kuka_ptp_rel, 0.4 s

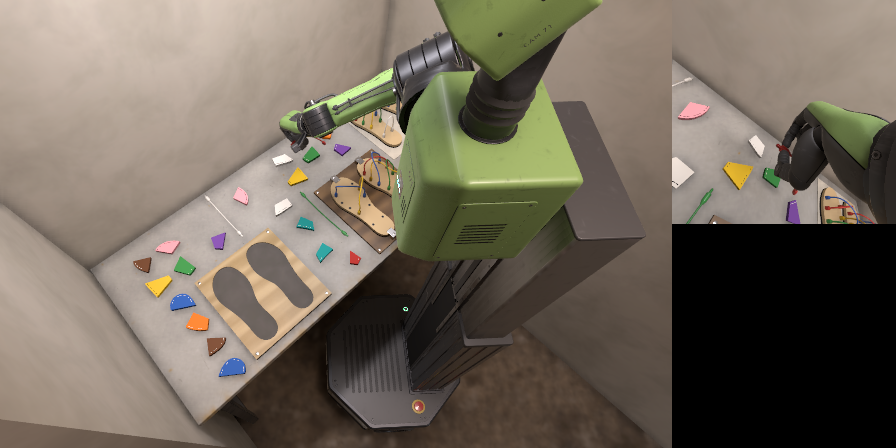R joints -30 49 112 -69 78, 319 -460 172, -5 -12 -99, 66 -75 6, 0, tips 18 35 106, 19 56 108, 6 45 65, -10 41 58. Torso joints 916. Base. Camera 248 338 1105, -3 -49 -87, -100 5 1

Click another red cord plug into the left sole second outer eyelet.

PTP_REL {A1 0.19, A2 -0.17, A3 -0.04, A4 -0.12, A5 -0.25}
SET_base({forward 0.0, left 0.0, turn_left 3.72})
